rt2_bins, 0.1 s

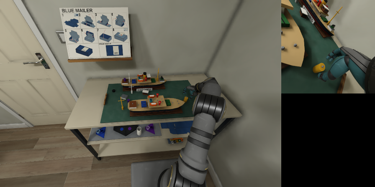R 567 -248 75, 0 0 -100, 97 26 0, 50, tips 12 8 104, 18 70 105, 4 70 105. Base. Head -5 44. Camera 22 151 645, 72 -6 -69, -8 -100 0

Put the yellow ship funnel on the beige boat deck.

0 128 128 123 128 128 128 127 128 128 128 128 127 128 128 127 128 128 128 128 128 128
